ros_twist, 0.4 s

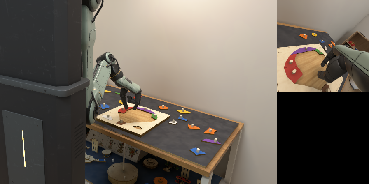R 494 -31 83, 2 -2 -100, 33 -94 3, 9, tips 19 36 148, 21 76 151, 8 52 90, -13 49 79. Base. Camera -655 -477 579, 89 32 -32, 36 -93 8

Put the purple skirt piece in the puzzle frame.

twist: {linear: {x: 0.074, y: -0.259, z: -0.001}, angular: {x: 0.04, y: 0.02, z: -0.81}}
gripper: {position: 0.008}
thumb: {thumb_x: 0.000, thumb_y: 0.000, thumb_z: 0.000}
index: {index_x: 0.000, index_y: 0.000, index_z: 0.000}
middle: {middle_x: 0.000, middle_y: 0.000, middle_z: 0.000}
ring: {ring_x: 0.000, ring_y: 0.000, ring_z: 0.000}
cmd_vel: {linear: {x: 0.000, y: 0.000}, angular: {z: 0.000}}
